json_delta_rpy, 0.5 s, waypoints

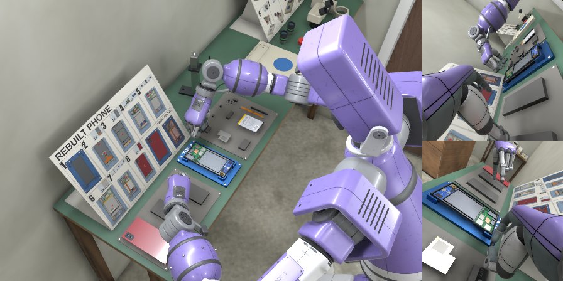R 593 -46 31, 0 2 -100, -1 100 2, 2, tips 18 33 107, 19 58 108, 7 43 68, -10 41 61. L 520 194 58, 47 -27 -84, -31 84 -44, 55, tips 15 1 125, 15 -94 126, 6 -44 74, -10 -40 66. Base. Camera 87 708 1159, 32 -52 -79, -85 -53 0

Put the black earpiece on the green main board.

{"right": {"position": {"x": -10.0, "y": 70.5, "z": -8.3}, "rotation": {"roll": 0.0, "pitch": 0.0, "yaw": -0.4}, "grip": 0.00, "thumb": {"thumb_x": 0.1, "thumb_y": 2.0, "thumb_z": -1.3}, "index": {"index_x": 0.4, "index_y": -3.2, "index_z": -1.5}, "middle": {"middle_x": 0.0, "middle_y": 0.0, "middle_z": -0.1}, "ring": {"ring_x": 0.0, "ring_y": 0.0, "ring_z": 0.2}}, "left": {"position": {"x": 0.0, "y": 0.0, "z": 0.1}, "index": {"index_x": 0.0, "index_y": -0.1, "index_z": 0.0}, "middle": {"middle_x": 0.0, "middle_y": -0.1, "middle_z": -0.2}, "ring": {"ring_x": 0.0, "ring_y": 0.0, "ring_z": 0.1}}, "base": {"forward": 0.0, "left": -0.1, "turn_left": 0.0}}
